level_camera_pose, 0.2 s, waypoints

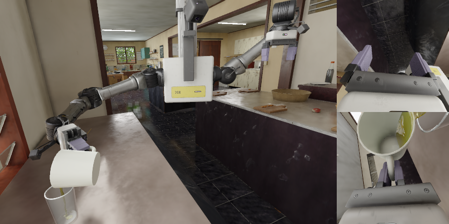R -283 258 475, 77 22 -59, -16 98 15, 12. L 464 1 749, 0 100 0, -100 0 4, 94. Base. Camera 445, -1 29 96, 100 4 0
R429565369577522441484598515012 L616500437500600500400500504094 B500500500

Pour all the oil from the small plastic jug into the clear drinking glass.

R428564369579516441492598516000
